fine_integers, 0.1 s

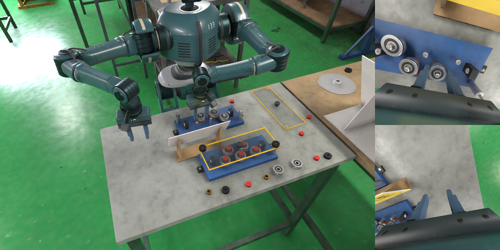R 421 -342 993, 1 1 -100, -17 -99 -1, 45. L 319 -62 903, 0 1 -100, 0 -100 -1, 39. Base. Camera 1042 -352 1656, -66 21 -72, 33 94 -3
42083,-34216,99257,-31199,2670,-166,4475,31934,-6212,90309,-31354,12,31,3920,0,0,0

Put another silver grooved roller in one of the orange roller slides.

42116,-34236,99259,-31198,2669,-158,4475,31913,-6202,90099,-31368,11,-104,4920,-8,2,0
